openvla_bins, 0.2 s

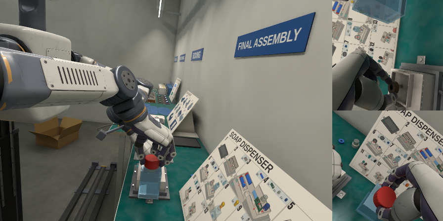R -36 131 511, -15 92 36, 97 7 22, 32, tips 15 22 124, 24 69 125, 6 70 125, -11 43 55, -22 42 50. L -55 196 687, 16 84 52, -75 -24 62, 9, tips 14 -29 125, 15 -61 126, 7 -45 63, -10 -42 56, -22 -42 51. Base. Camera 447, 12 -97 -22

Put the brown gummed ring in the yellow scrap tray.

128 128 128 128 128 128 47 128 128 128 128 128 128 128 128 128 128 128 128 128 128 128 119 106 120 128 128 128 0 128 128 128 128 128 128 128 128 128 128 128 128 128 128 128 128 128 128
